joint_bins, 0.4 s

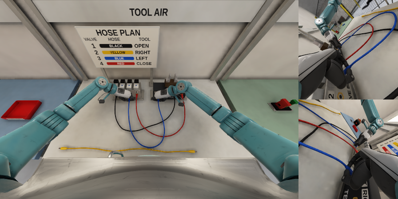R joints 41 22 -51 73 75 -53 -68, 500 -61 54, 22 11 -97, 4 99 12, 2, tips 18 35 106, 19 58 107, 7 46 62. L joints 42 28 -47 67 87 -63 -82, 498 141 54, 14 -13 -98, 3 99 -12, 0, tips 19 -39 105, 18 -62 107, 7 -45 62. Torso joints 410. Base. Head 0 55. Camera 109 0 635, 57 0 -82, 0 -100 0

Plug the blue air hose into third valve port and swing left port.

134 120 130 109 133 128 116 0 128 128 128 128 128 128 128 128 128 141 115 128 96 133 118 114 0 128 128 128 128 128 128 128 128 128 128 128 128 128 128 128
